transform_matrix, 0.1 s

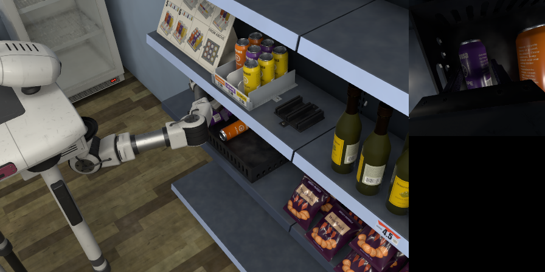R 852 135 30, 34 -8 -94, 0 -100 9, 62. Base. Camera 90 -1113 1259, 35 65 -68, 83 -55 -11
matrix: 0.940 0.001 0.340 0.852 0.030 -0.996 -0.080 0.135 0.339 0.085 -0.937 0.030; gripper: 0.062
base: 0.000 0.000 0.000

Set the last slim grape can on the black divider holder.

matrix: 0.940 0.001 0.340 0.852 0.029 -0.996 -0.079 0.135 0.339 0.084 -0.937 0.030; gripper: 0.015
